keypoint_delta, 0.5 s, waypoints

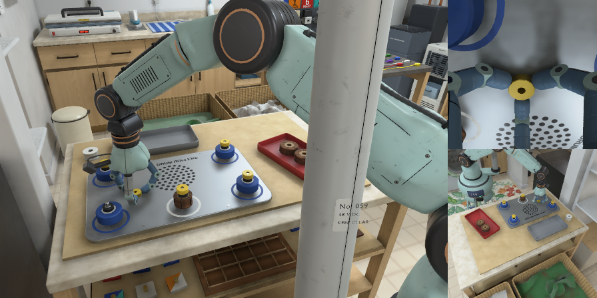R -219 503 635, 0 100 0, -8 0 100, 25, tips 0 -21 133, 18 10 133, -17 10 133. Base. Camera 524, 0 50 86, 100 0 0

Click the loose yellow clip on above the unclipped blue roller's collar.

R500501500498500517501500481t500521485i473485475m526485476
